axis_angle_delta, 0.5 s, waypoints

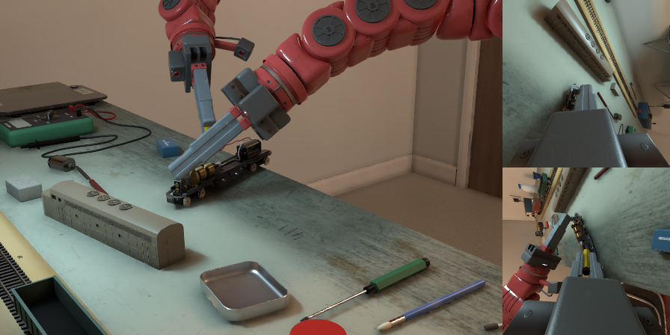R 553 -286 917, 33 76 -57, -23 -52 -82, 10. L 653 -186 899, 79 -22 -57, 43 -45 78, 0. Camera 991 447 1140, -54 -78 -32, -82 58 -3

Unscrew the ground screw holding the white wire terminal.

right position: 0.3 -0.8 -0.1; rotation: -0.94 0.27 -0.18 0.5; gripper: 0.1
left position: 0.0 0.0 -0.1; rotation: 0.53 0.84 0.08 0.2
